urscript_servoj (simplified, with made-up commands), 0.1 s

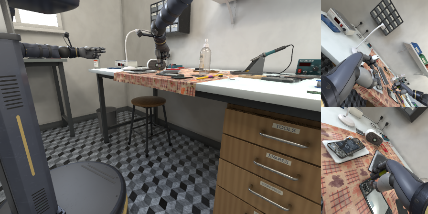R joints 70 49 -102 104 24 -38 67, 555 -161 817, 13 6 -99, 92 37 14, 8, tips 15 36 124, 25 59 125, 6 58 124, -10 42 56, -22 42 51. L joints -17 27 7 103 120 -36 -3, 470 229 905, 29 -96 0, -96 -29 0, 35, tips 15 -22 124, 24 -72 125, 6 -72 125, -10 -40 66, -22 -39 59. Torso joints 704. Base. Camera -283 -670 856, 82 49 -29, 52 -86 0
right: servoj([1.2196, 0.8594, -1.7837, 1.8147, 0.4276, -0.6642, 1.1747])
right: rq_move(234)
right: set_thumb([0.015, 0.036, 0.124])
right: set_index([0.025, 0.059, 0.125])
right: set_middle([0.006, 0.058, 0.124])
right: set_ring([-0.010, 0.042, 0.056])
right: set_little([-0.022, 0.042, 0.051])
left: servoj([-0.2893, 0.4639, 0.1211, 1.8010, 2.0911, -0.6327, -0.0535])
left: rq_move(162)
left: set_thumb([0.015, -0.022, 0.124])
left: set_index([0.024, -0.072, 0.125])
left: set_middle([0.006, -0.072, 0.125])
left: set_ring([-0.010, -0.040, 0.066])
left: set_little([-0.022, -0.039, 0.059])
set_torso([0.704])
set_base([0.000, 0.000, 0.0000])

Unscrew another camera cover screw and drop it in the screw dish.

right: servoj([1.1144, 0.7753, -1.6788, 1.8502, 0.2911, -1.0490, 1.4973])
right: rq_move(201)
right: set_thumb([0.015, 0.029, 0.124])
right: set_index([0.025, 0.066, 0.125])
right: set_middle([0.006, 0.065, 0.124])
right: set_ring([-0.010, 0.040, 0.059])
right: set_little([-0.021, 0.040, 0.053])
left: servoj([-0.2856, 0.4657, 0.1189, 1.7988, 2.0901, -0.6311, -0.0501])
left: rq_move(163)
left: set_thumb([0.016, -0.022, 0.124])
left: set_index([0.024, -0.071, 0.125])
left: set_little([-0.021, -0.039, 0.059])
set_torso([0.703])
set_base([0.000, 0.000, 0.0005])
